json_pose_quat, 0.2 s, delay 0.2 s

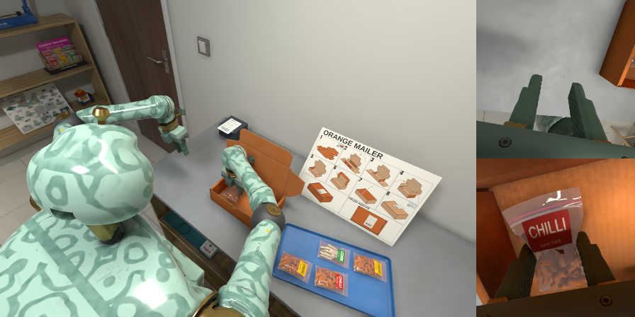R 550 71 858, 8 0 -100, -4 -100 0, 44. L 489 299 998, 11 -21 -97, -3 -98 21, 30. Base. Camera 51 -277 1657, 58 40 -71, 59 -81 2
{"right": {"position": [0.550, 0.071, 0.858], "rotation": [0.001, 0.999, -0.019, 0.042], "gripper": 0.044}, "left": {"position": [0.489, 0.299, 0.998], "rotation": [0.106, 0.993, -0.009, 0.056], "gripper": 0.030}, "base": [0.000, 0.000, 0.000]}

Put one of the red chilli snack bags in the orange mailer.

{"right": {"position": [0.551, 0.070, 0.842], "rotation": [-0.003, 0.999, -0.020, 0.048]}}
